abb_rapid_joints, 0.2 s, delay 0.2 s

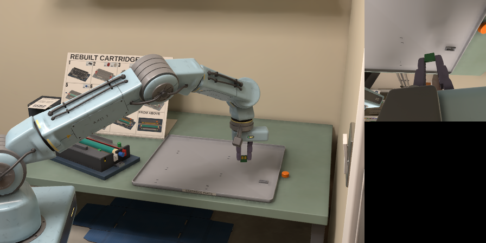R joints -15 62 28 59 -48 76 -68, 663 298 861, 0 0 -100, 100 -5 0, 19. Torso joints 491. Base. Camera 447 -1078 1529, 3 93 -37, 100 -4 -2
MoveAbsJ [-14.7,62.3,27.5,58.7,-48.5,76.2,-68.2], vmax, fine, tool0;
g_MoveTo 18.9;
Set_torso [491.2];
Set_base [0.0,0.0,0.0];

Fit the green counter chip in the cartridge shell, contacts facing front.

MoveAbsJ [-17.6,55.2,33.2,77.3,-50.9,67.3,-78.3], vmax, fine, tool0;
g_MoveTo 13.2;
Set_base [0.0,0.1,0.0];
